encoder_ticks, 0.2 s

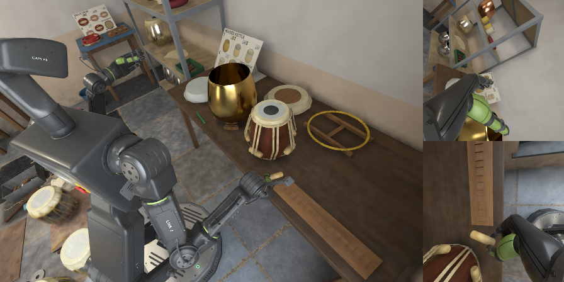R joints -24 12 48 125 37 -87 129, 291 -476 103, 87 14 -47, -39 -37 -84, 6, tips 15 33 124, 15 63 125, 7 45 63, -10 43 56, -22 42 51. L joints 29 28 -8 140 18 -71 126, 491 160 490, 65 -75 11, -76 -63 17, 96, tips 15 12 123, 21 -106 124, 4 -106 125, -13 -107 122, -28 -104 102. Torso joints 422. Base. Camera -114 -544 821, 54 40 -74, 41 -89 -17
1777,2187,2598,3472,2468,1054,3520,6,15,33,124,15,63,125,7,45,63,-10,43,56,-22,42,51,2379,2366,1951,3645,2256,1240,3476,96,15,12,123,21,-106,124,4,-106,125,-13,-107,122,-28,-104,102,422,0,0,2048

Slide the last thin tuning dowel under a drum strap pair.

1747,2176,2529,3525,2501,1120,3646,0,17,55,116,19,42,117,7,45,63,-10,44,56,-21,41,52,2379,2366,1952,3645,2257,1239,3476,96,15,12,123,21,-106,124,4,-106,125,-13,-107,122,-28,-104,102,421,0,0,2048
